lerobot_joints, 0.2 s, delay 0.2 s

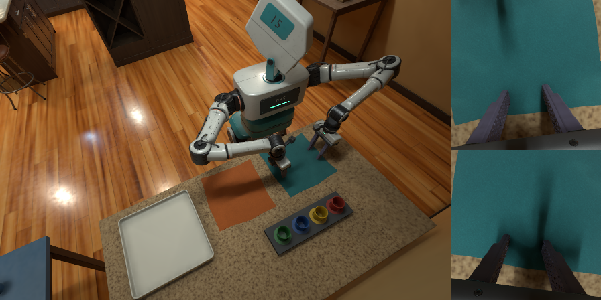R joints 99 41 -97 122 -82 74 -16, 359 -87 15, -2 21 -98, 100 9 0, 56. L joints 118 46 -118 130 -77 61 -7, 340 120 18, 2 -21 -98, -100 -10 0, 56. Torso joints 251. Base. Camera 813 -467 995, -57 14 -81, 36 93 -8
{"right_j1.pos": 98.8, "right_j2.pos": 41.4, "right_j3.pos": -97.3, "right_j4.pos": 122.1, "right_j5.pos": -81.8, "right_j6.pos": 73.7, "right_j7.pos": -15.8, "right_grip.pos": 44, "left_j1.pos": 118.2, "left_j2.pos": 46.0, "left_j3.pos": -117.7, "left_j4.pos": 130.2, "left_j5.pos": -77.2, "left_j6.pos": 60.8, "left_j7.pos": -7.4, "left_grip.pos": 44, "t1.pos": 251.4, "forward.pos": 0.0, "left.pos": 0.0, "turn_left.pos": 0.0}

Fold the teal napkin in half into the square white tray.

{"right_j1.pos": 98.5, "right_j2.pos": 41.4, "right_j3.pos": -97.5, "right_j4.pos": 121.8, "right_j5.pos": -81.9, "right_j6.pos": 73.6, "right_j7.pos": -16.0, "right_grip.pos": 44, "left_j1.pos": 117.4, "left_j2.pos": 45.4, "left_j3.pos": -118.2, "left_j4.pos": 130.0, "left_j5.pos": -78.5, "left_j6.pos": 60.0, "left_j7.pos": -6.6, "left_grip.pos": 44, "t1.pos": 251.0, "forward.pos": -0.1, "left.pos": 0.0, "turn_left.pos": 0.0}
